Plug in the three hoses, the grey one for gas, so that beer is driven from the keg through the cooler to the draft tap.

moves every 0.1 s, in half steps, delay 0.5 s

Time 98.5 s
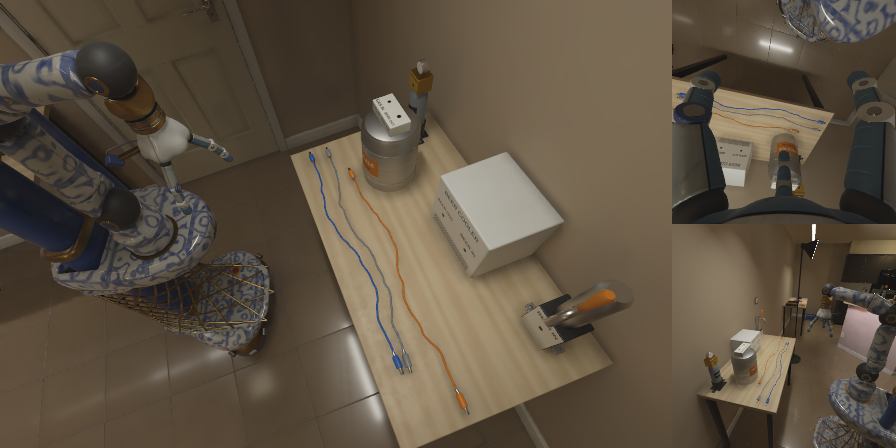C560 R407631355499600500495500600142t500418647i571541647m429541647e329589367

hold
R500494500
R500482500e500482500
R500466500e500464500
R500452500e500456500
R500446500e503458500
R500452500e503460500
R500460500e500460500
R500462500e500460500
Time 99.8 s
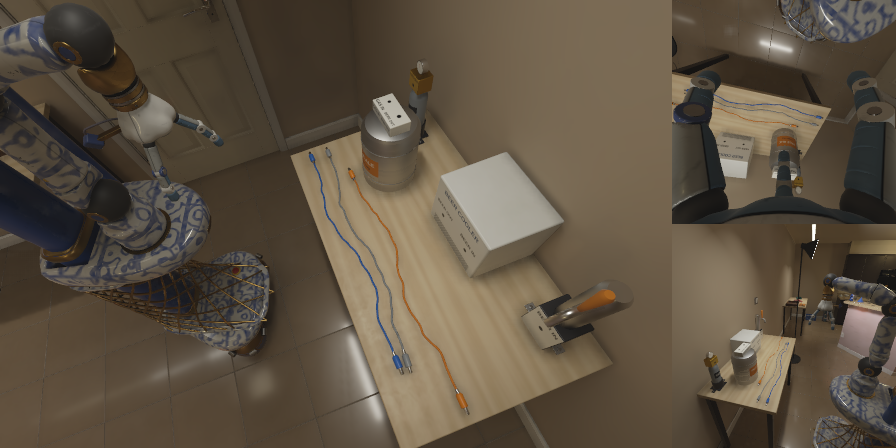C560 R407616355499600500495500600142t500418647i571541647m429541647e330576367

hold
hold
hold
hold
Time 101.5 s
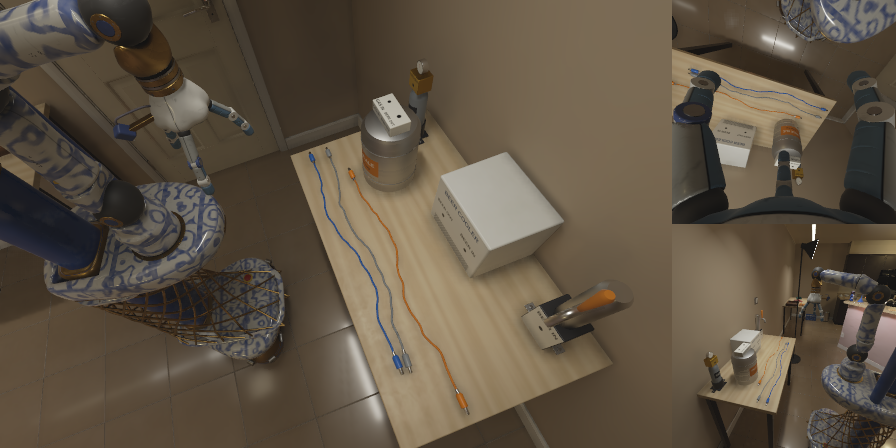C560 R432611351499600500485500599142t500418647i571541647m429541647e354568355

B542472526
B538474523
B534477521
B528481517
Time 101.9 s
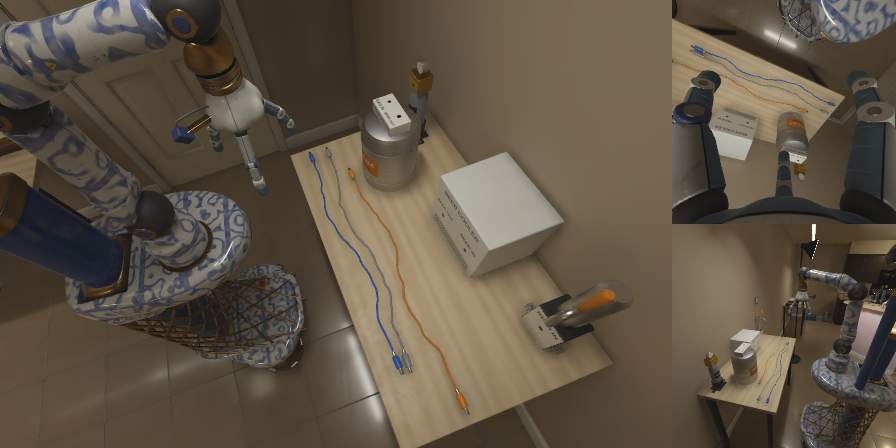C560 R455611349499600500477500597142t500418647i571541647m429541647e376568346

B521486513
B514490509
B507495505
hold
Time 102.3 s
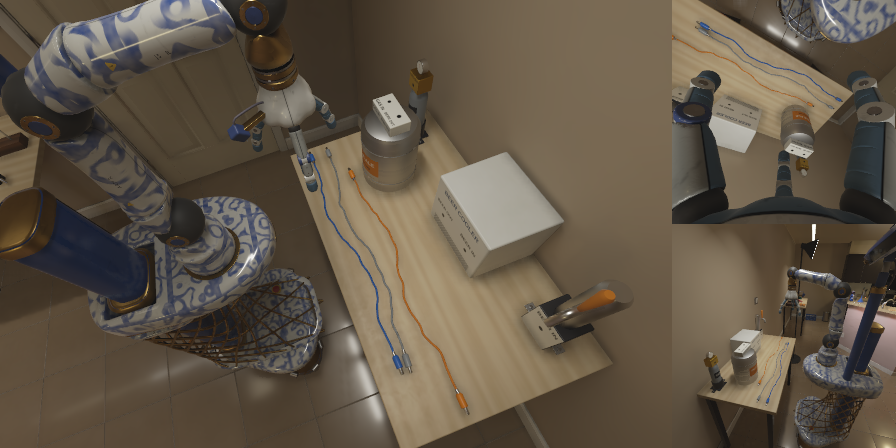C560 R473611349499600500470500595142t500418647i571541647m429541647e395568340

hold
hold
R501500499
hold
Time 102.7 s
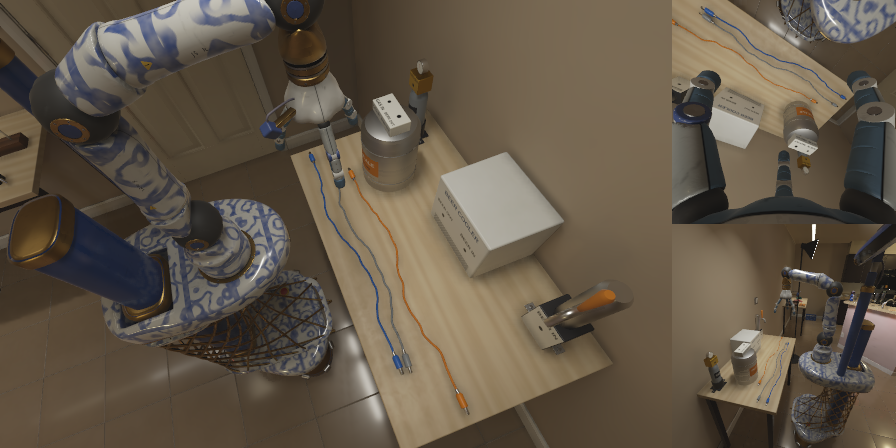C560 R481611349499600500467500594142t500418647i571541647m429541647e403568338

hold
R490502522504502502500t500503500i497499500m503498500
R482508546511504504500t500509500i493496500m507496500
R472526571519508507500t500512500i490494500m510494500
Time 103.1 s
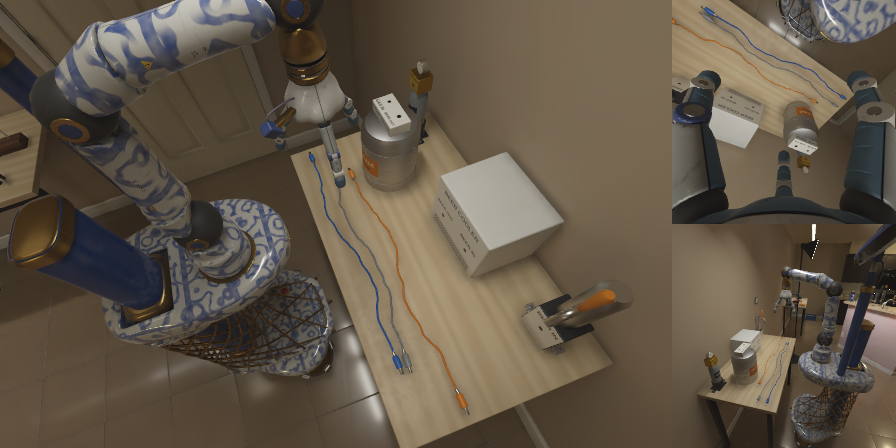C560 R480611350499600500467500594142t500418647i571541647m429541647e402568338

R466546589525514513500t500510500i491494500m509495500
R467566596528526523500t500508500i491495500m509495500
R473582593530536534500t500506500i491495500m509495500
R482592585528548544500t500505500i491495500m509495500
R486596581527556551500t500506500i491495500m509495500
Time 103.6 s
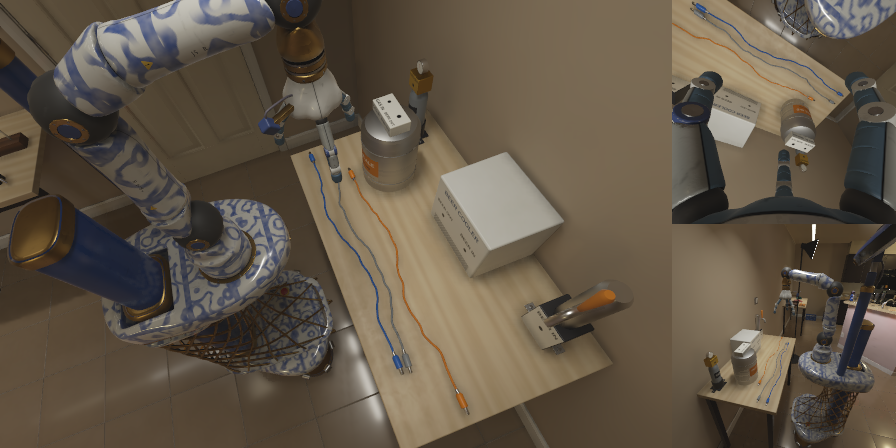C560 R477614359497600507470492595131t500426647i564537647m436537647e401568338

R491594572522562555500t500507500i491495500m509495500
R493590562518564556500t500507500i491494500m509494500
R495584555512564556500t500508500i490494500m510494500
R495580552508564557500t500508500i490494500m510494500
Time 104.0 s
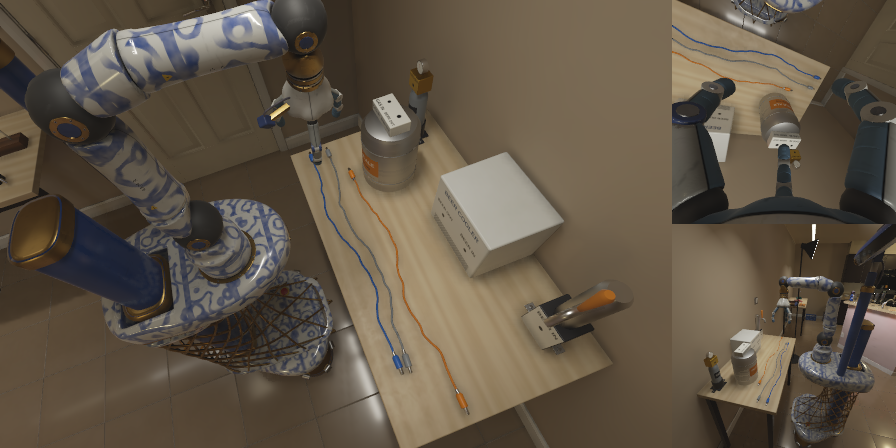C560 R470630379479593530500470595108t500436647i553531647m447531647e404568340

R496578549503564558500t500508500i490494500m510494500
R497576548501564558500t500508500i489494500m511494500
R497574548496564559500t500510500i489494500m511494500
R496572549493562562500t500512499i489494499m511494499
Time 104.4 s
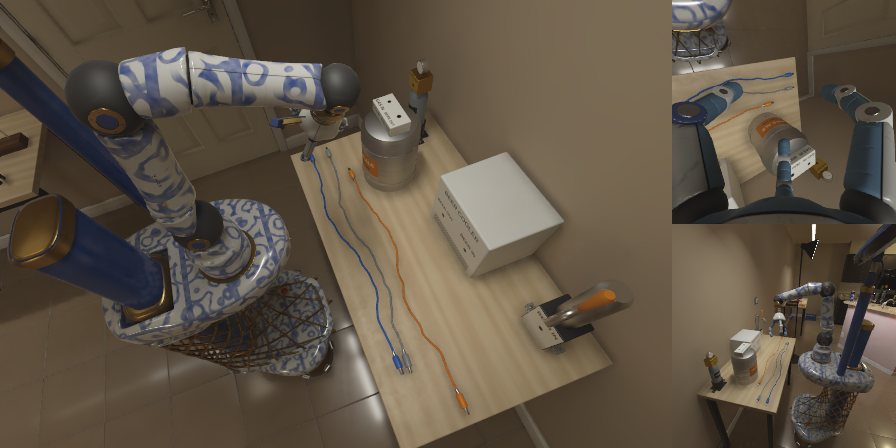C560 R468649394464576554554470579086t500444647i542524647m457524647e417570343

R496572549491560562500t500512499i495497499m505497499
R497572548486560560500t500513500i496498500m504498500
R496574549484560560500i499500500m501500500
R495576552481560560500t500507498i487493496m513493496
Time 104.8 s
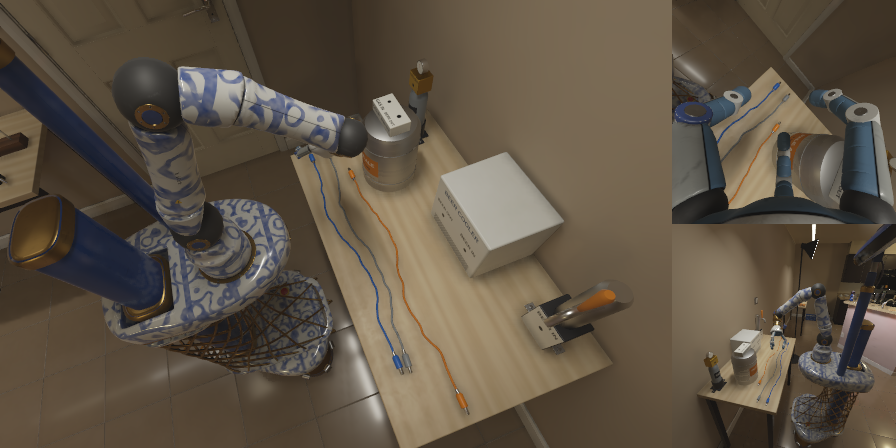C560 R467665405463560571590503544061t500455647i530517647m470517647e430573346

R495578555478560560500t500502500i499499500m501499500
R497582556477562558500t500506499i494496498m506496498
R495584558475562557500t500516495i486491493m514492493
R497586556473560554500t500501500i504502501m496502501
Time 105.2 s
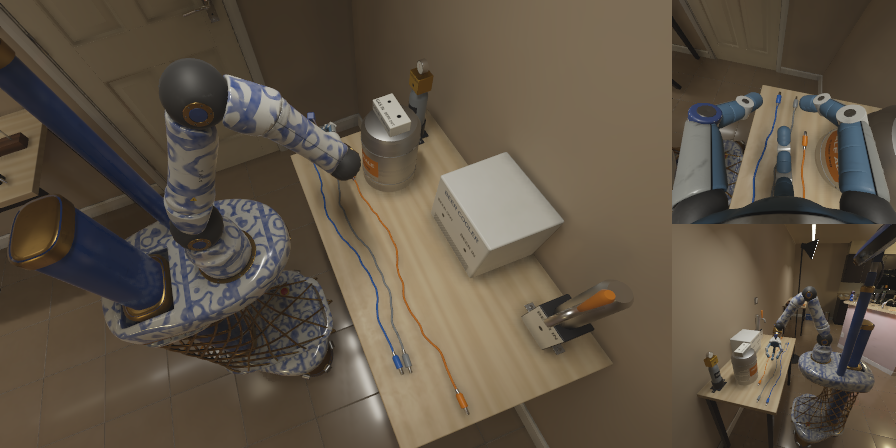C560 R466678415470553580591541507043t500468647i524514647m476514647e441579352

R497588554473558551500t500496502
R497588548476554545500
R498576537483538529500m495503502
R497558524491520514500
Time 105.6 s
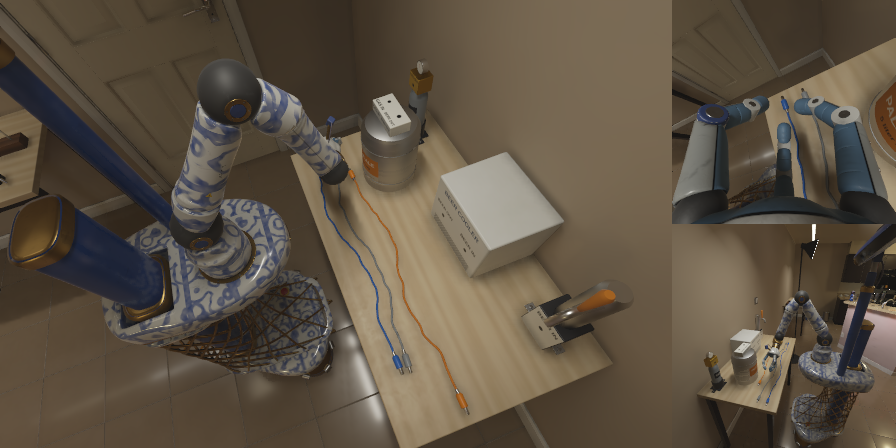C560 R466695427482555581558573463029t500475646i518511645m482511645e450586361

R499532511
hold
hold
hold
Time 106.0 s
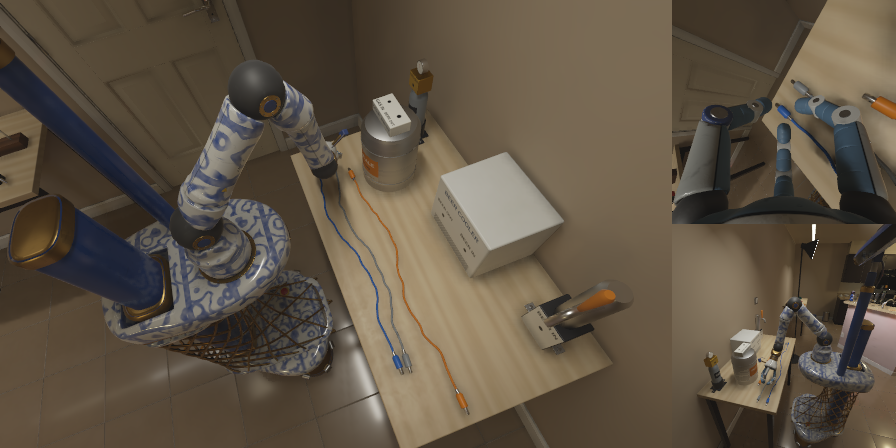C560 R465716439493566575509575434035t500474647i522513646m478513646e455596372

hold
R505508514
R508518530500502500500
R510532542
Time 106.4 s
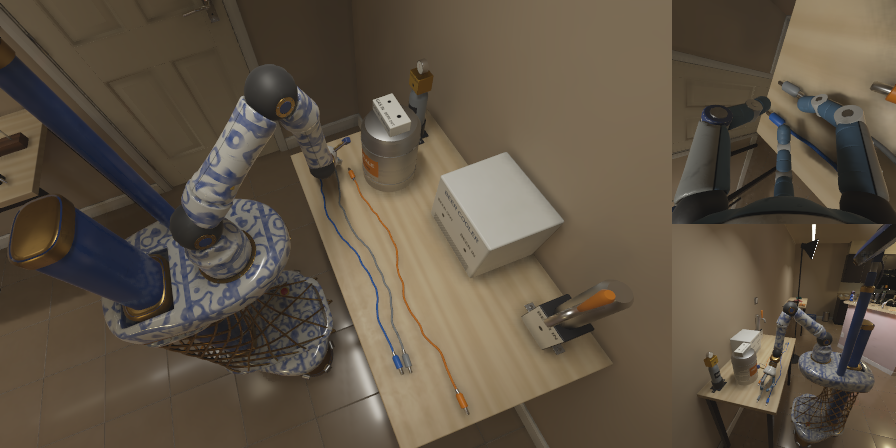C560 R465720440494567574505574433036t500474647i523513646m477513647e457599375

R510538542500502500500
R508534533
R504526520
R499514508
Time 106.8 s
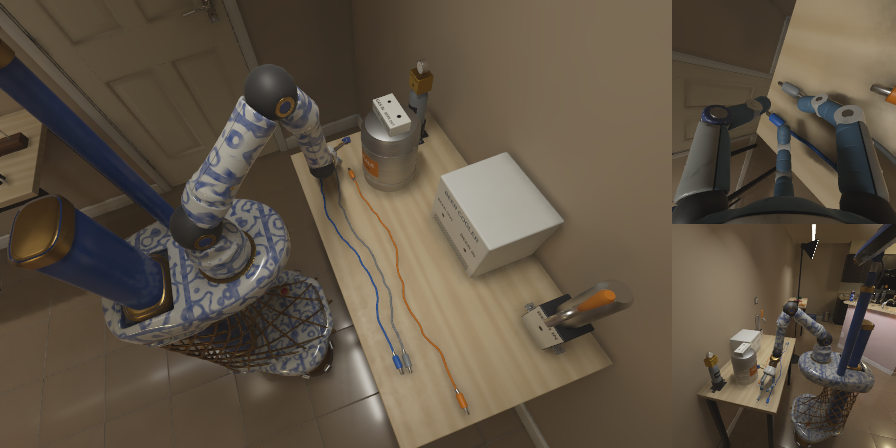C560 R466721442494567574505574433036t500474647i523513646m477513647e458601377

hold
hold
R501500499
Rt500504500i498499500m503499500
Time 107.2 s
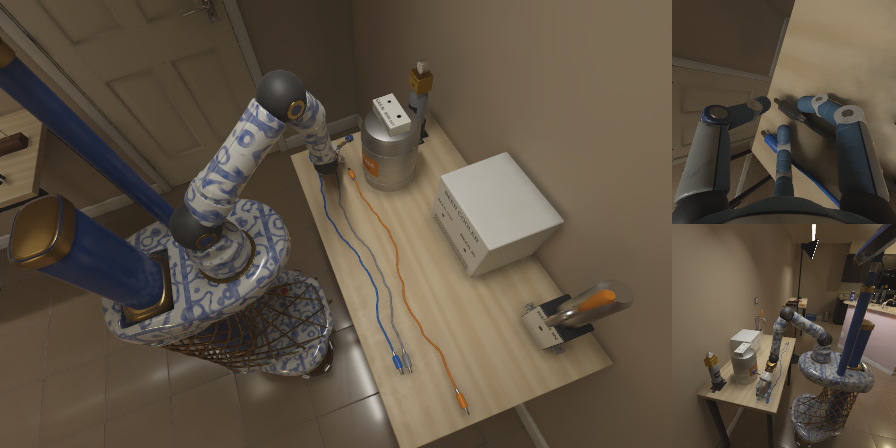C560 R467728450494567574504574433036t500474647i523513646m477513647e460609382

R500502500t500506500i496498500m505497500
R499506499t500506500
R499508499t500506500i496498500m505497500
R500510500t500506500i496499501m505498500
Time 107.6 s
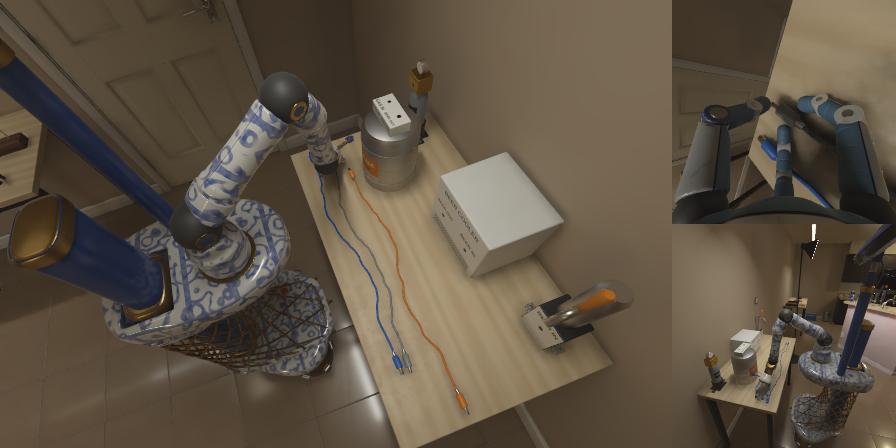C560 R467730451495567574505574433036t500474647i523513646m477513647e460609383

R500512500t500506500i496500501m505499500
R500512500t500506500i496501501m505500501
Rt500501500i495501501m501503501
Rt500505497i496502499m504502498
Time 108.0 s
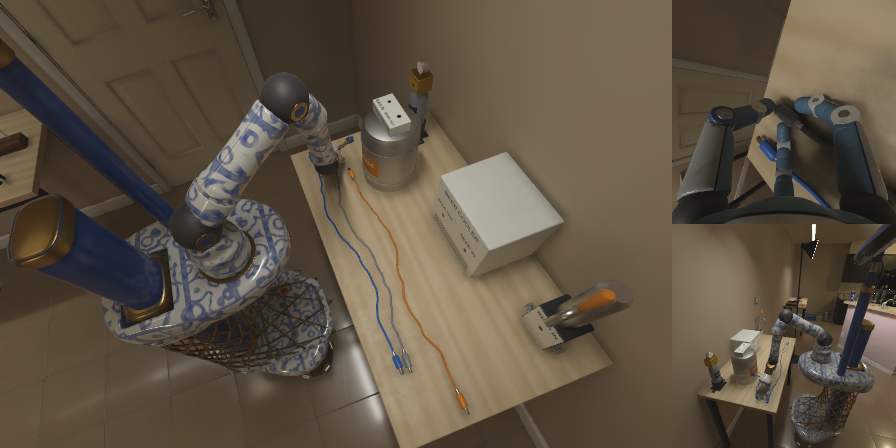C560 R467731450495567574505574433023t500482647i519509646m482508646e460610383

Rt500508496i492500497m508500496
R499506501t500512494i490499495m512498494
R499494501t500511495
R500478500m511497496
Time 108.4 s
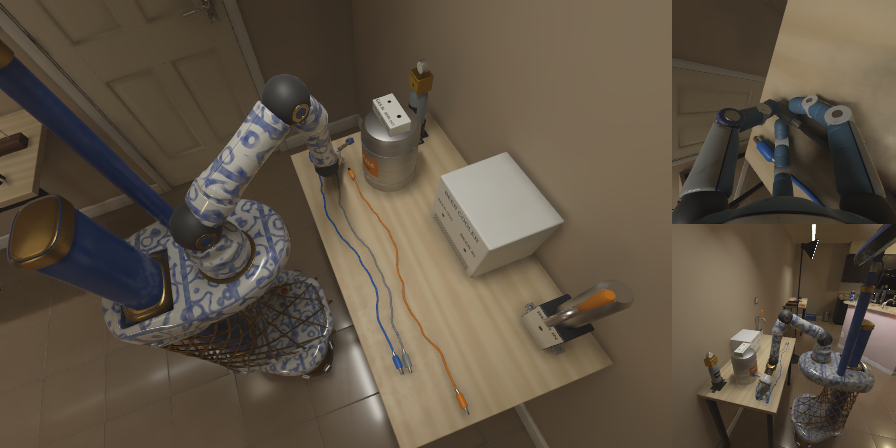C560 R468731450495567574505574433017t500484648i516505646m485505647e461611383

R500458500t500508496i490497495
R501444501t500504498i489495495m511494495
R507426517498498494500m512494494
R516410534494496487500
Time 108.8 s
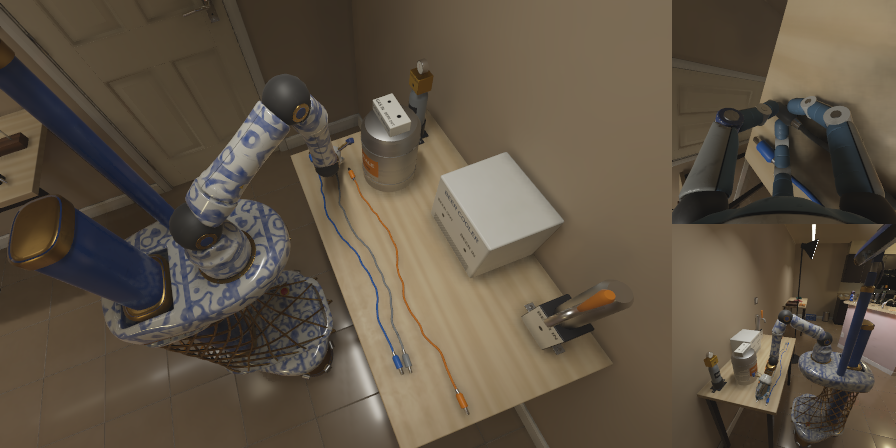C560 R467730450495567574505574433013t500488645i515506646m486506645e461611383

R527402551490496480500m512495494
R532400563489498475500
R537402569489504472500
R538402570490510471500
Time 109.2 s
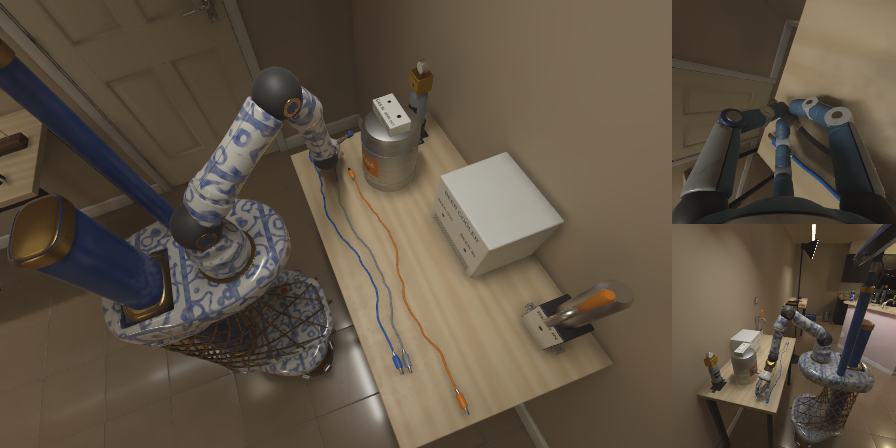C560 R468719452496568574506574433012t500489645i515507646m485506646e456601379

R537402572496518469500
R537406569501522467500e422478539
R530418561503522470500i490495494m513496493e393484563
R525428553506522473500e385496567
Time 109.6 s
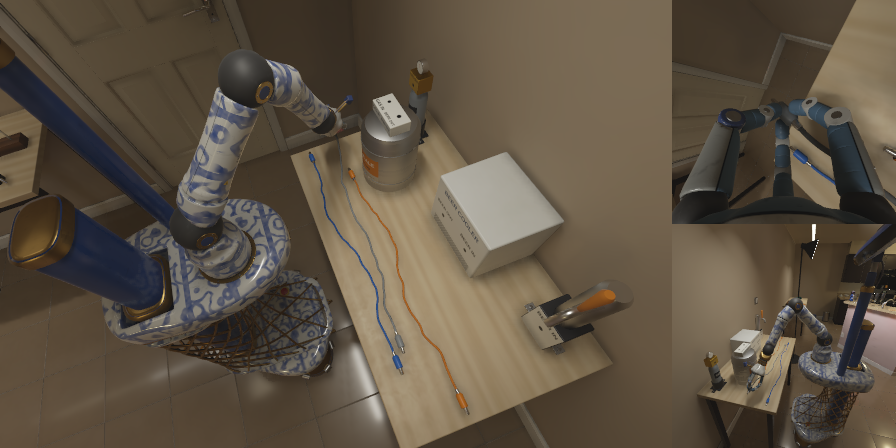C560 R476696466510573567520565426012t500489645i515507646m485506646e446590376

R527432548509522476500
R534424553512528474500
R540412561516534470500t500503499
R542402554519540470500
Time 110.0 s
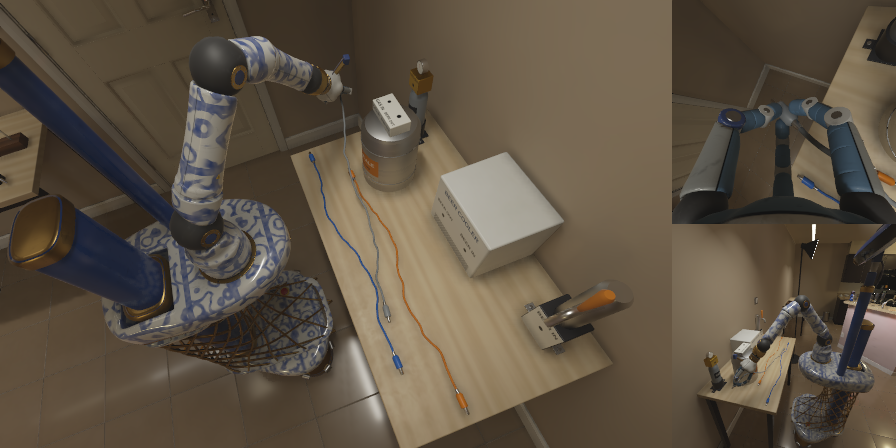C560 R483680478532570564522560423012t500489645i515507646m486506646e431586382

R546406534517546471500e423556560
R545456482506548476500e439550549
R538516437491550484500e454544538
R543554422484552488500e479554543
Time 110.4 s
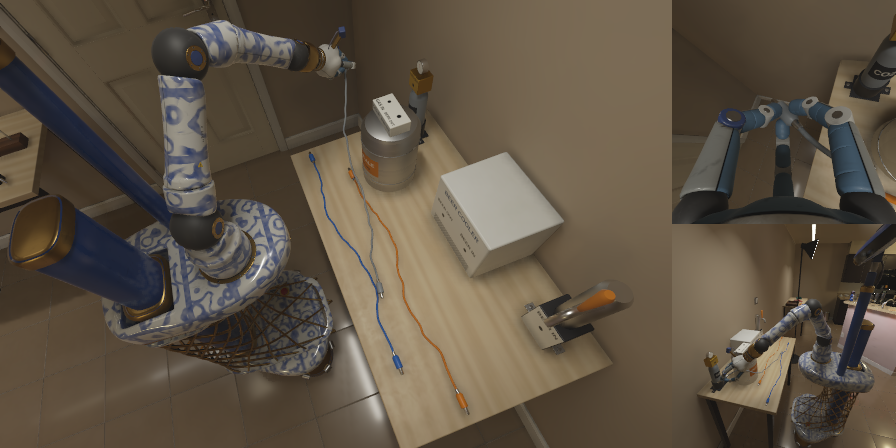C560 R491664489556556561519563424012t500489645i515506645m486506646e411590395

R548576431482554489500
R555584435482554489500
R556580437484554490500
R560572441489550488500i489497495m513497493
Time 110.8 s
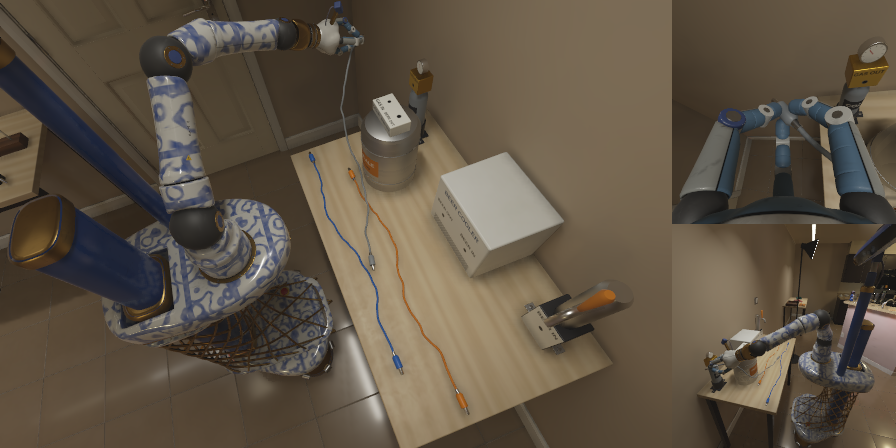C560 R501653486582543539503564423012t500488645i515506645m486506646e399599404

R561562451494544487500
R557546471499532490500e570578518
R547532490502518493500t500503499i489496495m513497494
R528516499
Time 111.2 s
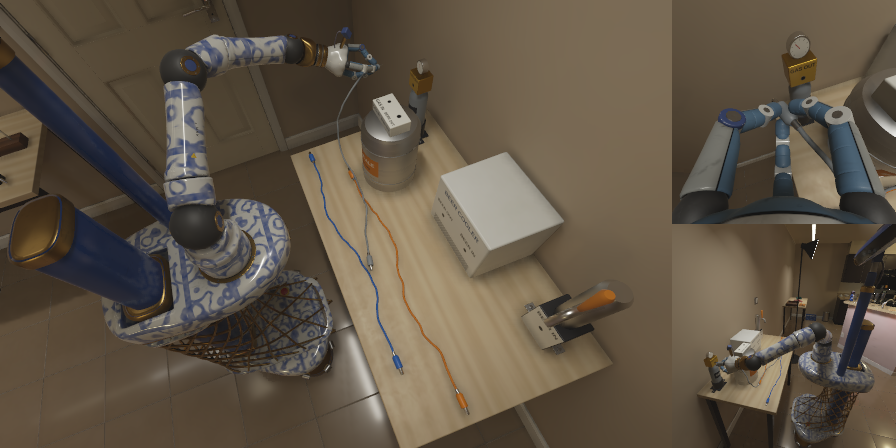C560 R514670470593537495474555420012t500488646i515506645m486506646e404615415

R508506501
Rm514497493
hold
hold
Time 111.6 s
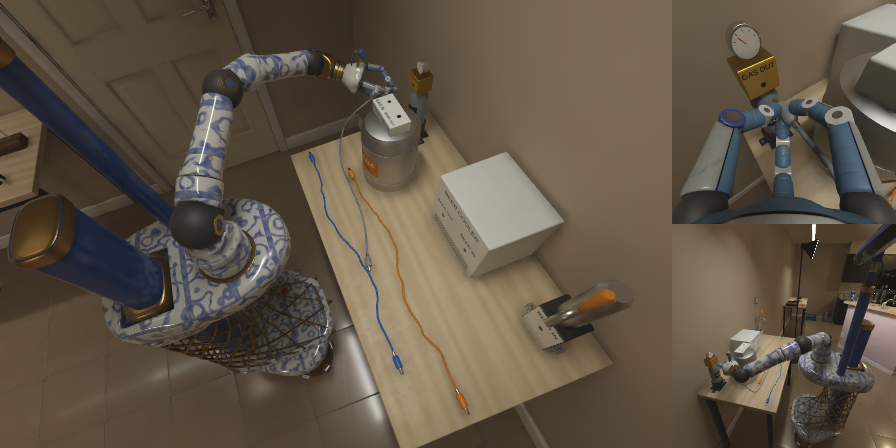C560 R524679464592531476462556426012t500489645i515506645m486506646e417632420

hold
R505496503500496500500
R511494504501492499500
R514492504501492499500
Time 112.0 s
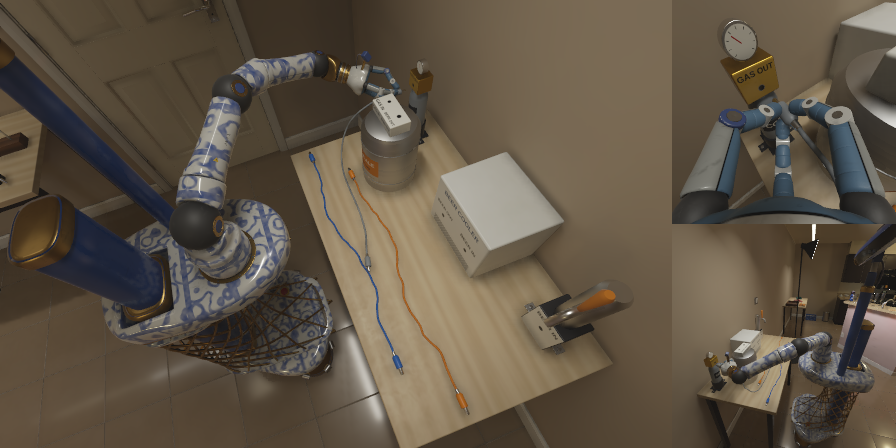C560 R525680465592530476463557427012t500489646i515506645m486506646e418634420

R514494504501492499500
R514496504
R511498504500496500500
R511498504
R511498504
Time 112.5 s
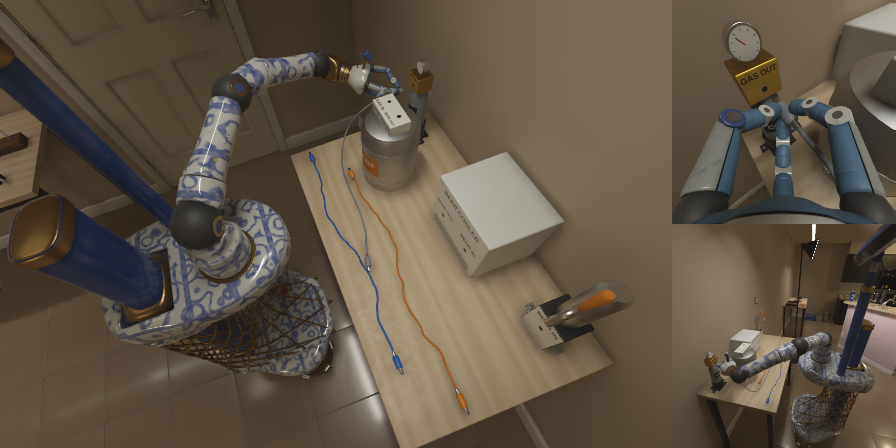C560 R527679465593530480466557425012t500489646i515506645m486506646e418632420

R511500504
R510500502
R507498502
R507498502
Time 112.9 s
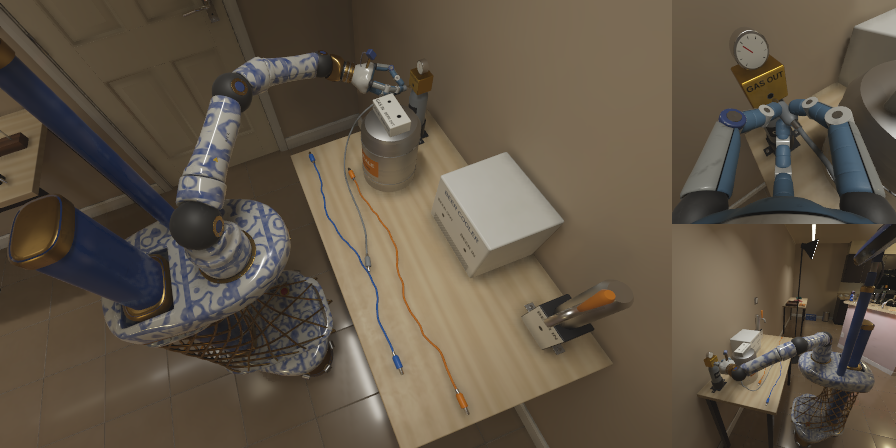C560 R530678466594530483468557425012t500489646i515506645m486506646e420632419

hold
R503500500i488496495
hold
hold
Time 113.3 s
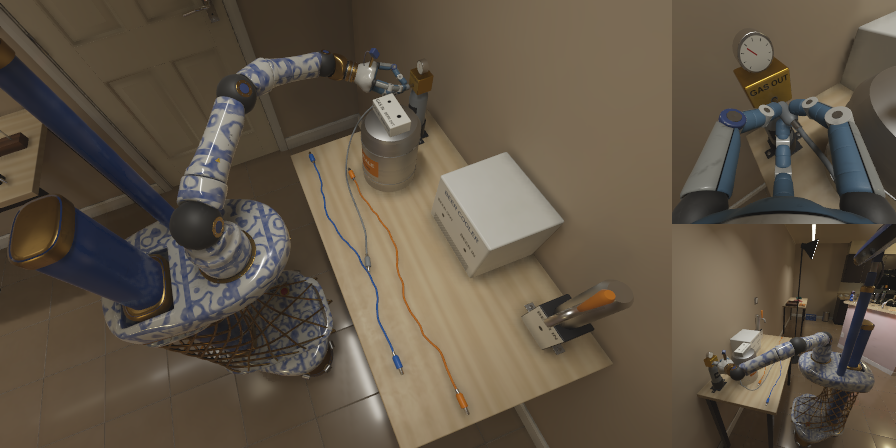C560 R532678467594530483468557424012t500489646i515506645m486506646e422634419

Rt500506497i483493491m520493489
Rt500509496i480491488m523491486
Rt500509495m523491485
Ri479491488m523491485
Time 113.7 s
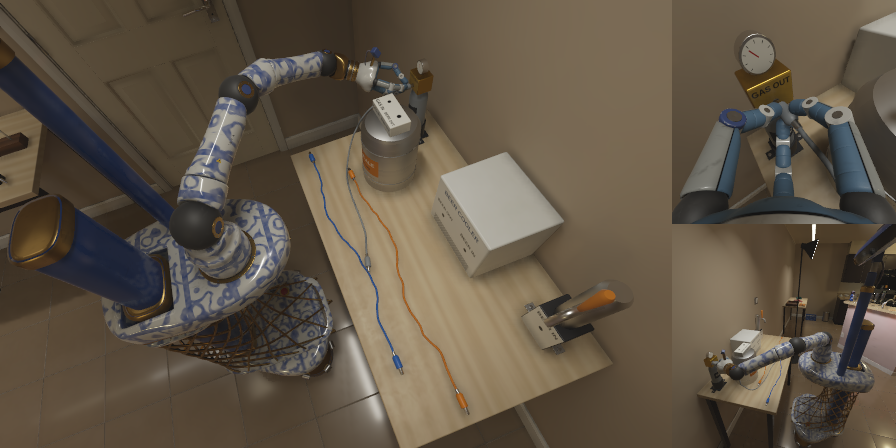C560 R532678467594530483468557424012t500489646i515506645m486507646e423634419

hold
Rt500507496
Ri479492488m522492486
hold
R506500500
R508500501
R510500502
R511500504t500507497
R513500502
R511500501m523492486
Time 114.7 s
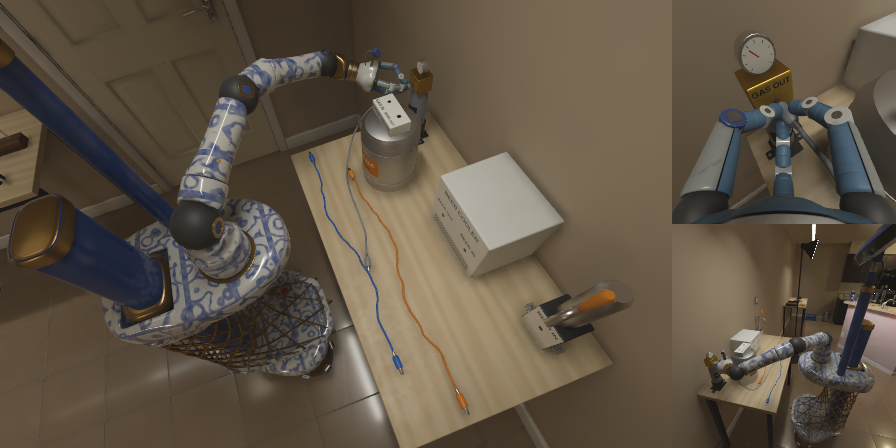C560 R532678467594530483468557424011t500490645i514506645m487506645e423634419

R508500501
hold
Rt500506497
hold
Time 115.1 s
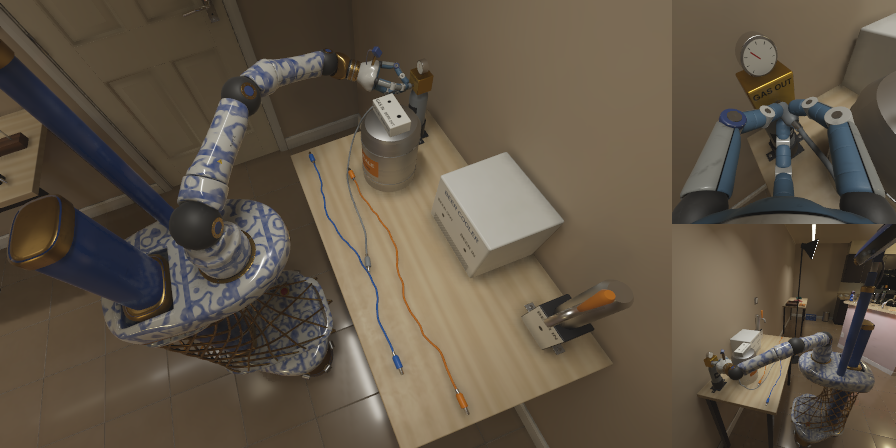C560 R534678468594530483468557424011t500490645i514506645m487507645e425635419

Rt500504498i483494491m518493490
R506500500502494496500t500502499i494498497m506498497
R501502499503488492500t500499500i501500500m499500500
R496504496505480488500t500498500i501500500m499500500
R491510490508472485500t500497500i501501500m499500500
R485512484510468484500t500497500i502501500m499501500e405528520
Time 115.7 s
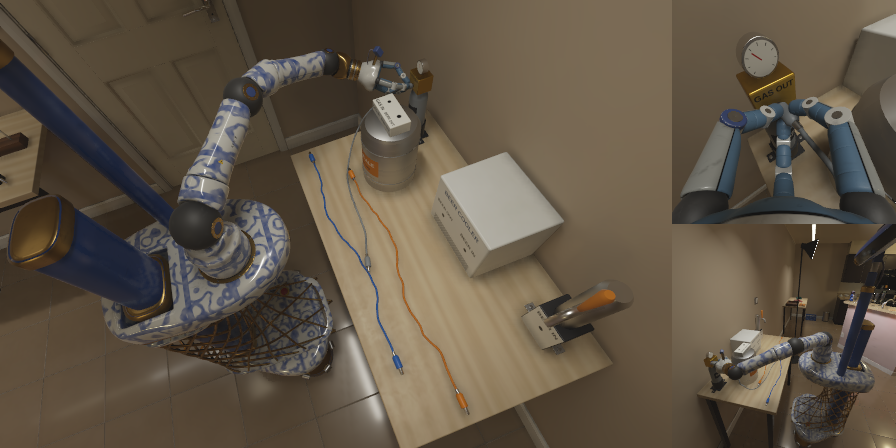C560 R534678468594530483468557424011t500490645i515506645m487507645e425636419

R483514481508470485500t500497500i502502500m498502500e397568519
R486512481509472486500i502502500
R491508478509474486500t500501499i500501500m500500499
R491502490505482490500i498499500m501500500
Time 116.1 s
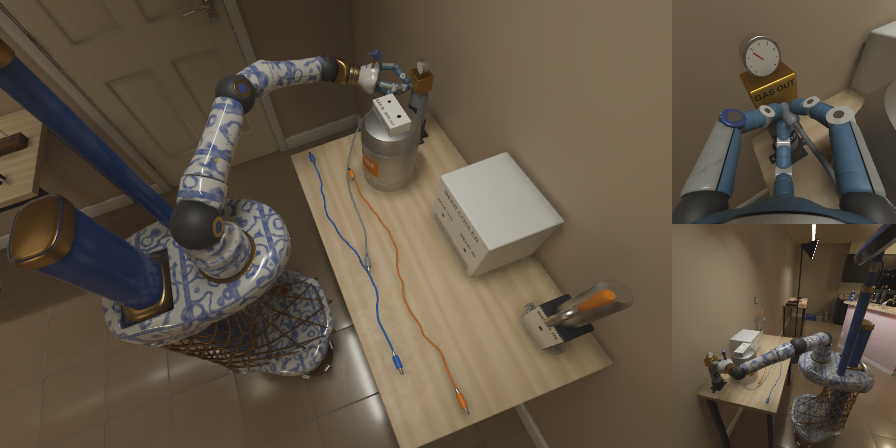C560 R533679467598522498484562423015t500488645i516507645m484507646e414633420

Rt500506497
R499502499501498499500t500506497
Rt500504498
hold
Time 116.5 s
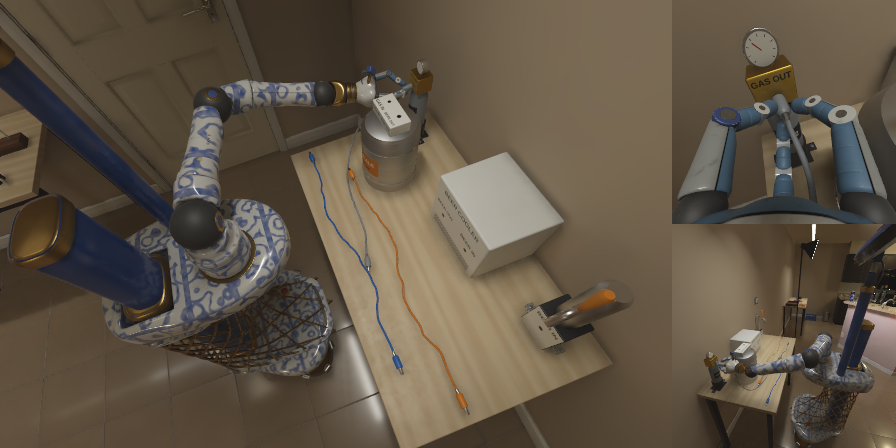C560 R531680465598513518505567426023t500481647i518508645m483509646e394658423

Rt500498501i501502501m499501501
Rt500495502i497501501m503499501
Ri497500501
Rm504498500
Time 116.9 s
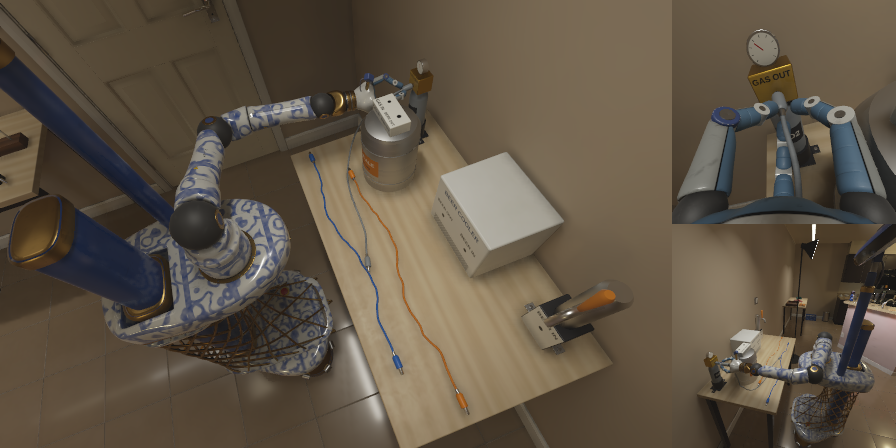C560 R529680464597510524511569428018t500485644i516507645m484509646e392667422

Ri496498500m505497500
Ri496498500
Ri496498500m504497500
Ri496498500m505497499
Ri496498500m505497500
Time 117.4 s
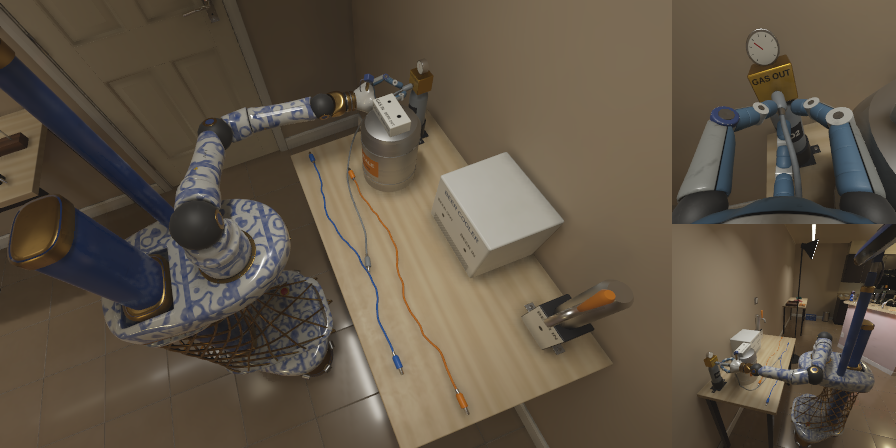C560 R529680464597510524511568428018t500481646i514508646m486508647e392667422

Ri496497500m505498500
Ri496497500m500501500
Rt500501500i498499499m503499498
Rt500506498i493496495m508495495
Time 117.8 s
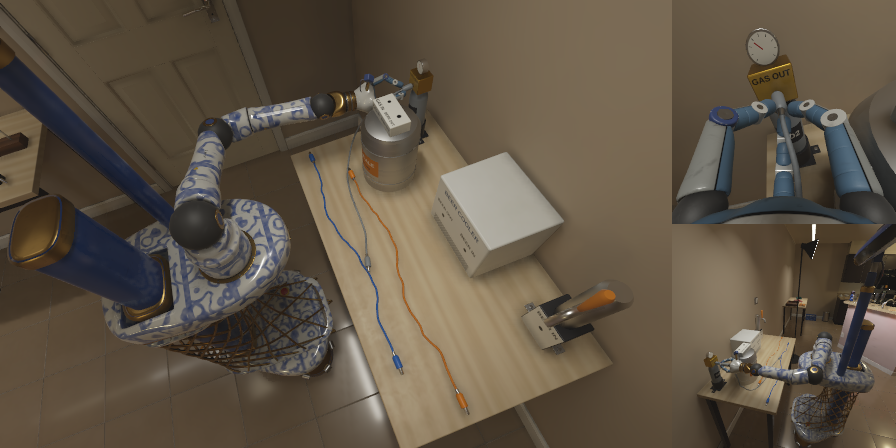C560 R529680464597510524511568428011t500481646i510506647m491505647e392667422

Rt500508497i490494493m512493493
hold
hold
R504500499
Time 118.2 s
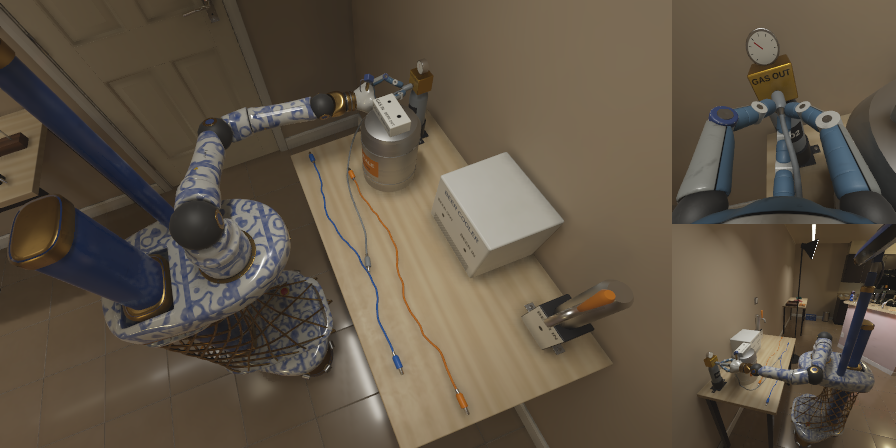C560 R529680464597510524511568428008t500480646i507504647m492504647e392667422

R510500496
R517500498t500507497
R523500501t500508497i489494493m512493493
R530500503t500509496i488493492m513492491
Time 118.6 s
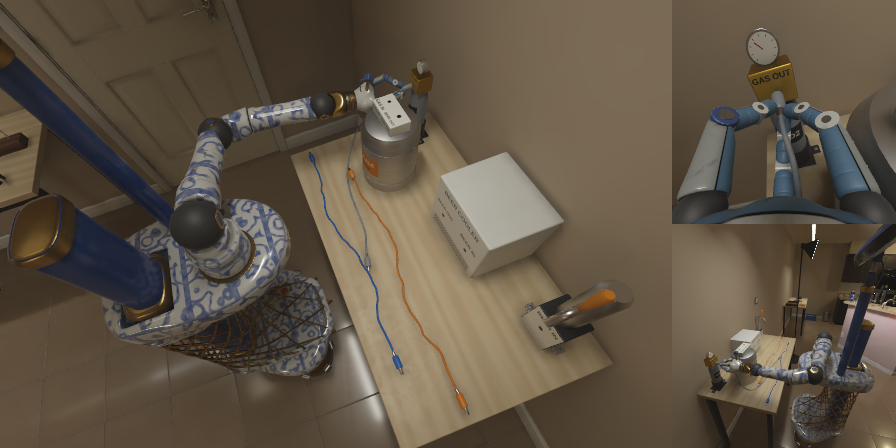C560 R529680464597509524511568428005t500482646i507504646m494503646e392667422

R534500505m514491491
R537502505t500505498i491493494m510493494
R534504502t500503500i494495497m507495497
Rt500503500i494495497
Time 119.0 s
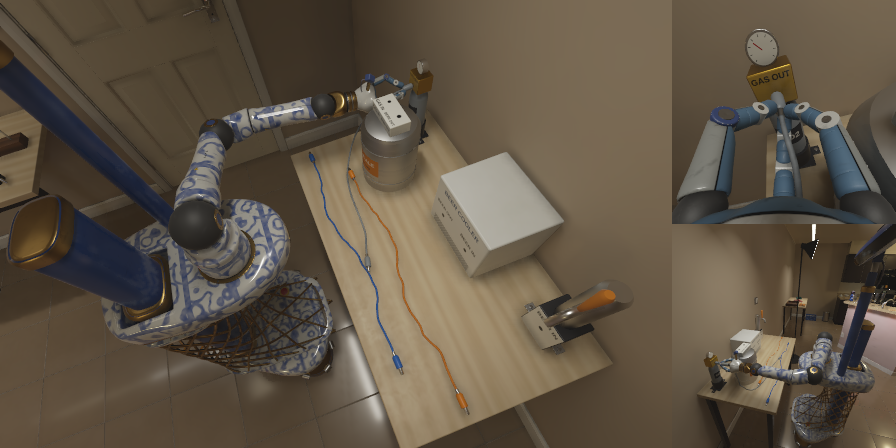C560 R530680464596509525512568428005t500483645i506505646m495504646e393668422

R531504499
R521504497
R512504495
R502504493
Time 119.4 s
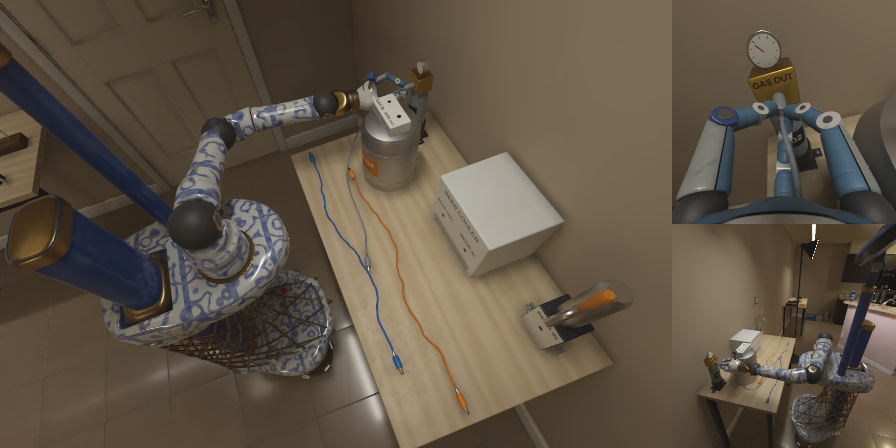C560 R531680465596509525512569428006t500483645i506505646m495505646e395668422

R496502493
R498502494m507496496
Rt500506498
hold
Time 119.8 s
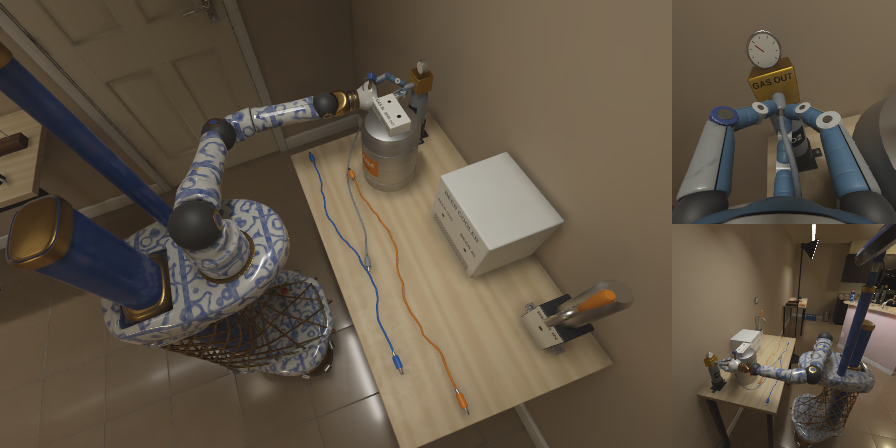C560 R531680465596509525512568428006t500481646i507504646m494503646e394668422

hold
Rt500506498i496499498m505498497
Rt500501499i504504500m496503499
Rt500495500i513509501m486509500
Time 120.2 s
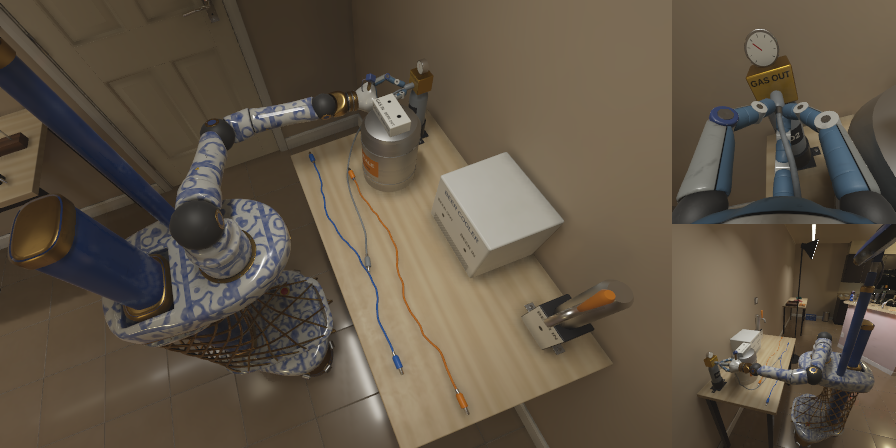C560 R530680464597509524511568428005t500480647i506503646m494502647e393668422

R500500497t500493500i516510501m483511500
Rt500493500m486509501
Rt500496500
Rt500499500i504502500
hold
